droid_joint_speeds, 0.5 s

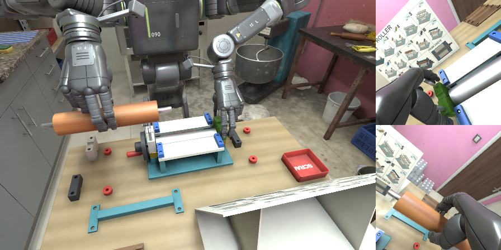R joints 111 37 -100 82 79 -69 49, 606 -195 1175, 0 0 -100, 100 -1 0, 38, tips 15 19 124, 23 72 125, 6 72 126, -10 42 56, -22 41 51. L joints 108 31 -120 111 56 -61 93, 491 99 1005, 0 0 -100, -100 2 0, 86, tips 15 4 124, 23 -97 126, 6 -97 125, -10 -40 66, -21 -39 59. Torso joints 364. Base. Camera 966 -115 1429, -75 17 -64, 23 97 -1

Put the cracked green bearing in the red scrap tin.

[0.00, 0.00, 0.00, 0.00, 0.00, 0.00, 0.00, 0.76, 0.000, 0.000, 0.000, 0.000, 0.000, 0.000, 0.000, 0.000, 0.000, 0.000, 0.000, 0.000, 0.000, 0.000, 0.000, 0.00, 0.00, 0.00, 0.00, 0.00, 0.00, 0.00, 0.44, 0.001, -0.040, 0.000, 0.000, 0.023, 0.000, 0.000, 0.024, -0.002, 0.000, -0.001, -0.004, 0.000, 0.000, -0.004, 0.000, 0.000, 0.000, 0.000]
